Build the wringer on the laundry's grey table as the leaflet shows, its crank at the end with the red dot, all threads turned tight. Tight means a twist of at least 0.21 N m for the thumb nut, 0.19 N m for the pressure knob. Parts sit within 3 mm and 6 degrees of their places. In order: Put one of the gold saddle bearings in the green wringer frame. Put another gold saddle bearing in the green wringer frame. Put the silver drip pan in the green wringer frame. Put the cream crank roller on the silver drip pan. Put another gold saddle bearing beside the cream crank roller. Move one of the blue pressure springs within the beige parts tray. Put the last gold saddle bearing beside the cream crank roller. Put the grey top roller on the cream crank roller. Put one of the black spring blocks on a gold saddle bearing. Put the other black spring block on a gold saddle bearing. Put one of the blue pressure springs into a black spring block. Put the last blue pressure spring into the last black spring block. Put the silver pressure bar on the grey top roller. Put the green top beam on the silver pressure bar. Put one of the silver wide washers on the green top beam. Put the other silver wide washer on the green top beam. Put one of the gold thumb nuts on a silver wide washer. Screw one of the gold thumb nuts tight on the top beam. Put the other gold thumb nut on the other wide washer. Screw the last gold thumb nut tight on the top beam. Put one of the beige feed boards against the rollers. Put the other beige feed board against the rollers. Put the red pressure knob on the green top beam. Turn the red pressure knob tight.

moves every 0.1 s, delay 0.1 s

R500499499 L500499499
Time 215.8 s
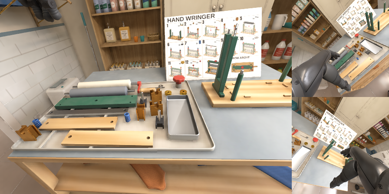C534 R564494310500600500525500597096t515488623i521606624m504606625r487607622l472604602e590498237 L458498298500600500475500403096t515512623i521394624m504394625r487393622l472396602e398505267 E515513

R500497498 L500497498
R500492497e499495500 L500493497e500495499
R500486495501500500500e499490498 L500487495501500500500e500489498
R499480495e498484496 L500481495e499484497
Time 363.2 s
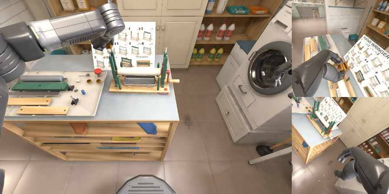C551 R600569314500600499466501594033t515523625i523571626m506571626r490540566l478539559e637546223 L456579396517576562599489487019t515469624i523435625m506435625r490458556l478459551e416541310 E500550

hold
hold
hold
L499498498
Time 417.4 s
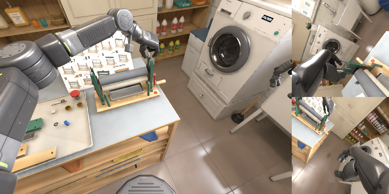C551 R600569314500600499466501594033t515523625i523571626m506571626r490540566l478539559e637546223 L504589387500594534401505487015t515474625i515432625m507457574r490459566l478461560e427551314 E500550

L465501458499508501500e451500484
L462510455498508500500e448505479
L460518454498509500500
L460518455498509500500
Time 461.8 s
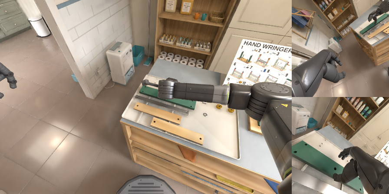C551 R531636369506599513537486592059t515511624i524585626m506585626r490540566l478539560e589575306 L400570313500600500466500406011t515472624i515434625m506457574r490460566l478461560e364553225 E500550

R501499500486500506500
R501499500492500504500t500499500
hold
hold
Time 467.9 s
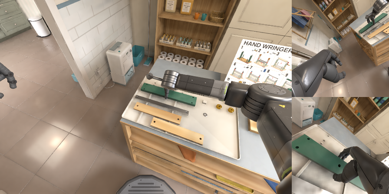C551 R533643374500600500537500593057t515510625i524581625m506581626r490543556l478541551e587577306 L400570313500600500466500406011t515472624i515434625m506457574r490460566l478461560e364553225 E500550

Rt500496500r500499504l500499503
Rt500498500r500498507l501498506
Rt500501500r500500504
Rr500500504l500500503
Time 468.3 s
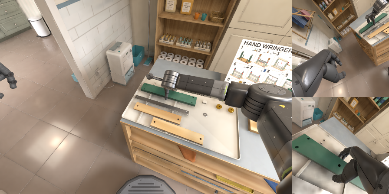C551 R533643374500600500537500593065t515506625i524586625m506586626r490541561l479540556e587577306 L400570313500600500466500406011t515472624i515434625m506457574r490460566l478461560e364553225 E500550

Rr500500502l500500502
Rr500500502l500500502
hold
Rr500499501
Rr500499501
hold
R500490499t500504500i500495500m500494500r500500501
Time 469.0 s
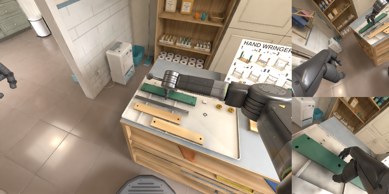C551 R533643374500600500537500593065t515507625i524586625m506586626r490540565l478539559e587577306 L400570313500600500466500406011t515472624i515434625m506457574r490460566l478461560e364553225 E500550

R500474498501500500500t500509500i500489500m500489500e505485503
R494467489505500498500t500510500i500488500m500488500
R486474473511500495500t500510500i500488500m500488500
R477485460516500493500t500510500i500494500m500494500
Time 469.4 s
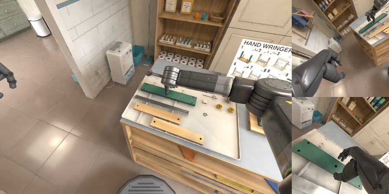C551 R530633370503600507537492593042t515517625i524574626m506574626r490540566l478539559e589572307 L400569313500600500466500406011t515472624i515434625m506457574r490460566l478461560e364553225 E500550

R474489456519500493500t500501500i500499500m500499500
R477497461517500494500t501507498i499495499m500495498r500500499e482511504
R484509471513500495500t500502500i500498500m500498500r500499500
R491514483508500497500t500505499m500497499r500500499
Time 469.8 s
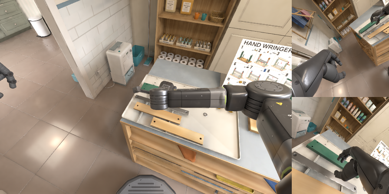C551 R523631357511596527535471589031t515523624i524569625m506569625r490540566l478539559e586575307 L400569313500600500466500406011t515472624i515434625m506457574r490460566l478461560e364553225 E500550

R496510492t501510498i500496499m500496499r500500498l501500498
Rt500501500i500499500m500499500r500501500l501500501
Ri500501500m500502501r500500501
hold
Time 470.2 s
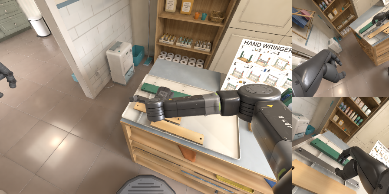C551 R521634354512594532535466587023t515528623i524567625m506566625r490540565l479539559e583579307 L400569313500600500466500406011t515472624i515434625m506457574r490460566l478461560e364553225 E500550

hold
hold
R501500501
hold
hold
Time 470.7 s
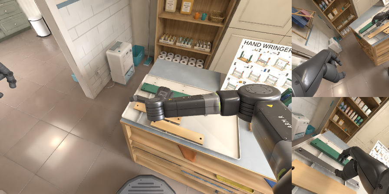C551 R521634355512594532535466587029t515525624i524569625m506569626r490540566l479539560e583579307 L400569313500600500466500406011t515472624i515434625m506457574r490460566l478461560e364553225 E500550

R501500500
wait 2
R501509499500501499500
R502519498
R502521498
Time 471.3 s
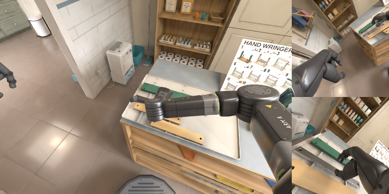C551 R521638355514594532535466587029t515525624i524569625m506569626r490540566l479539560e582581307 L400569313500600500466500406011t515472624i515434625m506457574r490460566l478461560e364553225 E500550

R502514499
R501507500
R501502501
R503500505e500496501
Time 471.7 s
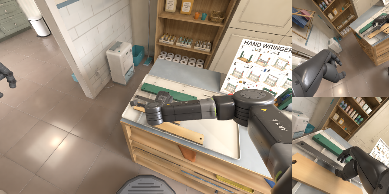C551 R521642355514594532535465587029t515526624i524569625m506569626r490540566l479539560e581583306 L400569313500600500466500406011t515472624i515434625m506457574r490460566l478461560e364553225 E500550

R505499509t500499500e501494502
R505499509
R503499505
R501493501
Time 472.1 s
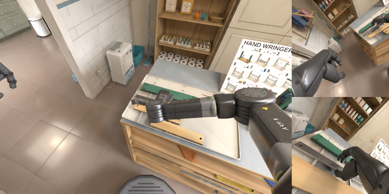C551 R522642357514594532535466587030t515524624i524569625m506569626r490540566l479539560e582582307 L400569313500600500466500406011t515472624i515434625m506457574r490460566l478461560e364553225 E500550

R501488500499500501500
R501486500495500502500t500502500
R501489500490500504500t500501500
R501493501486500506500
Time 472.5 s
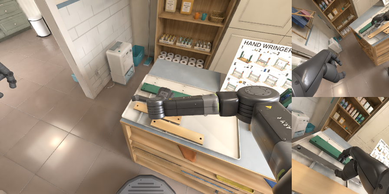C551 R522638357512595528536470588029t515525624i524569625m506569626r490540566l479539560e583580307 L400569313500600500466500406011t515472624i515434625m506457574r490460566l478461560e364553225 E500550

R501497501484500507500
R501499501483500507500
R501499501484500507500e504492501
R501499501489500505500
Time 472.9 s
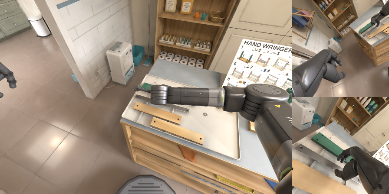C551 R522638357502600504538495593029t515525624i524569625m506569626r490540566l479539560e586577307 L400569313500600500466500406011t515472624i515434625m506457574r490460566l478461560e364553225 E500550

hold
hold
hold
R502507500500498500500
R502515501500496500500
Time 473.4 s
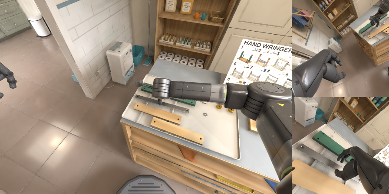C551 R522638357500600500538500593029t515525624i524569625m506569626r490540566l479539560e586576307 L400569313500600500466500406011t515472624i515434625m506457574r490460566l478461560e364553225 E500550

R502519501
R501516500
R500510499
hold
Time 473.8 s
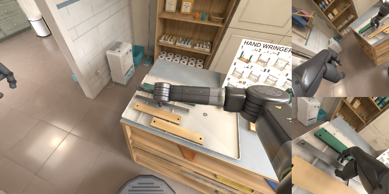C551 R522644357500600500534500594029t515525624i524569625m506569626r490540566l479539560e586579306 L400569313500600500466500406011t515472624i515434625m506457574r490460566l478461560e364553225 E500550

hold
hold
R502498501t500505500i500495500m500495500
hold
Ri500495500m500494500
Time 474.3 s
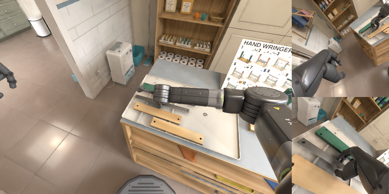C551 R522645357500600500534500594028t515526624i524568625m506568626r490540566l479539560e586580306 L400569313500600500466500406011t515472624i515434625m506457574r490460566l478461560e364553225 E500550

Rt500499500i500495500m500494500
Rt500505499i499498500m500497499
R501499500500499500500t501517495i499493498m499493496r500500498l500500498
Rt503529490i498489496m499489494r500500497
R501499500t503531488i498487495m499487494l500500497
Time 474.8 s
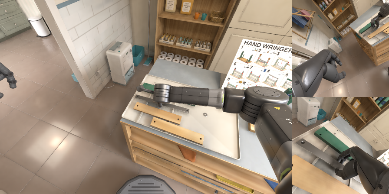C551 R522645357500600500534500594021t515528624i524563626m506563626r490540566l479539560e586579306 L400569313500600500466500406011t515472624i515434625m506457574r490460566l478461560e364553225 E500550

Ri498486495m500486494r500500497
Rr500500497l501500498
Rl501501498
Rr500500497l501501498
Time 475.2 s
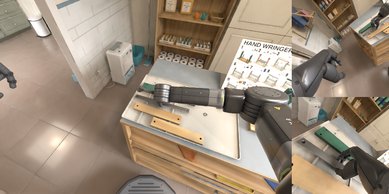C551 R522645357500600500534500594019t515530624i524563625m507563625r490540561l479540555e586579306 L400569313500600500466500406011t515472624i515434625m506457574r490460566l478461560e364553225 E500550

R501498500l500500498
hold
Rr500501497l500500498
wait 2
R500483499r500501499l500501499
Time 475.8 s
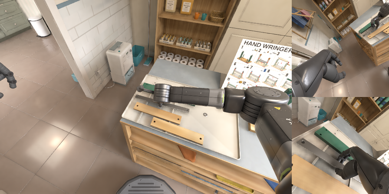C551 R522645357500600500534500594019t515530624i524563625m507563625r490541557l479540552e587579305 L400569313500600500466500406011t515472624i515434625m506457574r490460566l478461560e364553225 E500550

R499466500e503483505
R493451503501497500500e500475508
R485447505500494500500r499501499l500501499e495473510
R476446507500491500500e488474511
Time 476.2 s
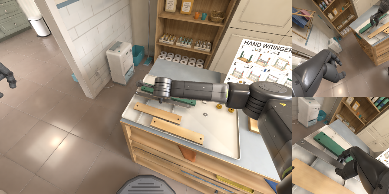C551 R521635358501600500533500594019t515530624i524563625m507563625r490542557l478541552e587574307 L400569313500600500466500406011t515472624i515434625m506457574r490460566l478461560e364553225 E500550

R472449509500489500500e483475512
R470452511500488500500e481475511
R469452511500487500500e480475510
R470451510500488500500e478475509
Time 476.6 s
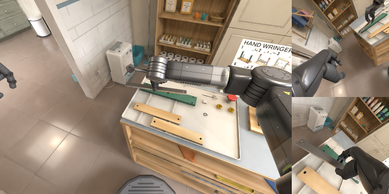C551 R511615361501600500519500598019t515530624i524563625m507563625r490542556l478542551e582564311 L400569313500600500466500406011t515472624i515434625m506457574r490460566l478461560e364553225 E500550

R470451510500488500500e477475508
R470451510500488501500e476475507
R469451510500487501500e474474506
R470451510501487500500e474476504
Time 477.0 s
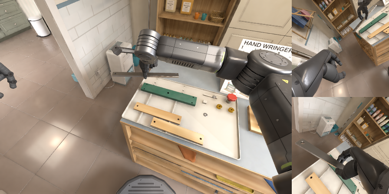C551 R499597366501600500503500600019t515530624i524563625m507563625r490542556l478542551e573555314 L400569313500600500466500406011t515472624i515434625m506457574r490460566l478461560e364553225 E500550

R470452510501488500500e471475503
R473456509501489500500e474476501
R479465507500491500500
R488477504
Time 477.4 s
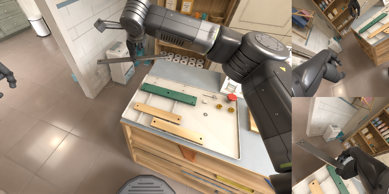C551 R487580370501600500486500599019t515530624i524563625m507563625r490542556l478542551e563545315 L400569312500600500466500406011t515472624i515434625m506457574r490460566l478461560e364553225 E500550

Rt504529489r500501500
hold
hold
hold
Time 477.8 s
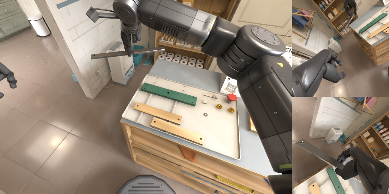C551 R484575371501600500482500598019t515530624i524563625m507563625r490543556l478542551e559543315 L400569312500600500466500406011t515472624i515434625m506457574r490460566l478461560e364553225 E500550

R501497498
B500499499
B498493492
B496480477
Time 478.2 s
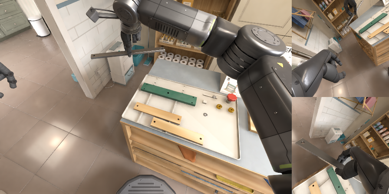C551 R483575371501600500482500598019t515530624i524563625m507563625r490543556l478542551e559543315 L400569313500600500466500406011t515472624i515434625m506457574r490460566l478461560e364553225 E500550

B492465460
B489453446
B485444437
B484438430
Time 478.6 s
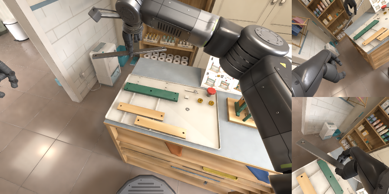C551 R485575371501600500482500598019t515530624i524563625m507563625r490543556l478542551e558543317 L402569312500600500466500406011t515472624i515434625m506457574r490460566l478461560e363552222 E500550

B484438430
B485441432
B487449442
B490460453
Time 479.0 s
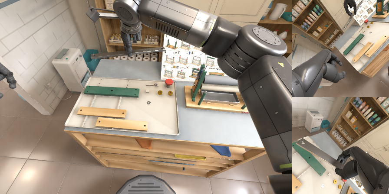C551 R483575371501600500482500598019t515530624i524563625m507563625r490543556l478542551e557543315 L400569312500600500466500406011t515472624i515434625m506457574r490460566l478461560e362553224 E500550

B493472468
B497487484
B500490490
B503483481
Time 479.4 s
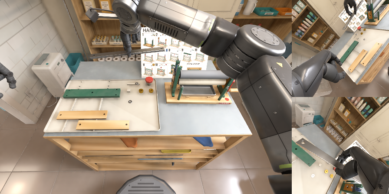C551 R482575371501600500482500598019t515530624i524563625m507563625r490543556l478542551e557543316 L399569313500600500466500406011t515472624i515434625m506457574r490460566l478461560e362553225 E500550

R501498501500500500500 B506468465
B507454450
B508443439
B508437433
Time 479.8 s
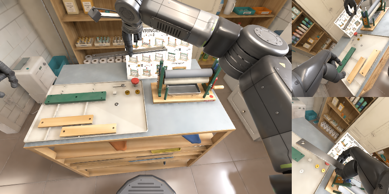C551 R486575371502600500482500598019t516530624i524563625m507563625r490543556l478542551e559543316 L403570313501600500466500406011t515472624i515434625m506457574r490460566l478461560e365553222 E500550

B509435431
B508438433
B507447441
B506456451
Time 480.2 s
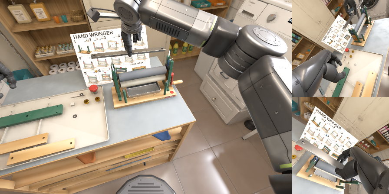C551 R483575371501600500482500598019t515530624i524563625m507563625r490543556l478542551e558543314 L400569312500600499466499406011t515472624i515434625m506457574r490460566l478461560e363553224 E500550

R497497497 B505469466
B503483481
hold
hold
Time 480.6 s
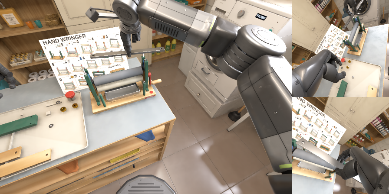C551 R482575371500600500482500598019t515530624i524563625m507563625r490543556l478542551e557543315 L399569312499600499466499406011t515472624i515434625m506457574r490460566l478461560e362553224 E500550

hold
hold
hold
hold
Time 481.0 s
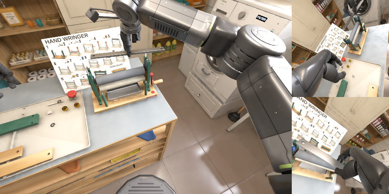C551 R484575371501600500482500598019t515530624i524563625m507563625r490543556l478542551e560543316 L400570313500600500466500406011t515472624i515434625m506457574r490460566l478461560e365553225 E500550

hold
hold
hold
hold
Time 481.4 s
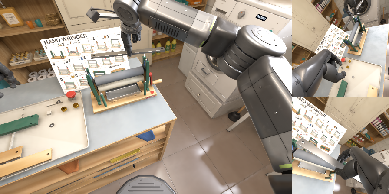C551 R483575371501600500482500598019t515530624i524563625m507563625r490543556l478542551e559543315 L400569312500600500466500406011t515472624i515434625m506457574r490460566l478461560e364553225 E500550

R500498499
R493501502500496500500
R483506505500493500500
R472510507500489501500
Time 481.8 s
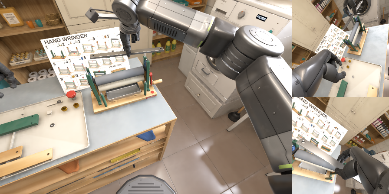C551 R480576372501600500478500597019t515530624i524563625m507563625r490543556l478542551e556544316 L400569313500600500466500406011t515472624i515434625m506457574r490460566l478461560e364553225 E500550

R467512508500488501500e472503499
R472514507501490501500e477498499
R483513505501493500500e484496499
R494508501e493498499
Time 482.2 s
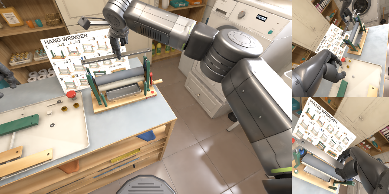C551 R470583375501600500465500594019t516530624i524563625m507563625r490543556l478542551e548544315 L400570312500600500466500406011t515472624i515434625m506457574r490460566l478461560e365553225 E500550

Re497498499
hold
hold
hold
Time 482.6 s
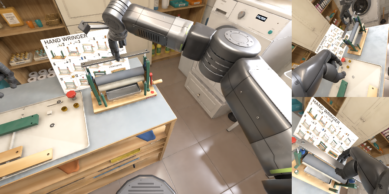C551 R469584375501600500464500593019t515530624i524563625m507563625r490543556l478542551e548544315 L401569313500600500466500406011t515472624i515434625m506457574r490460566l478461560e364553225 E500550

hold
hold
hold
hold
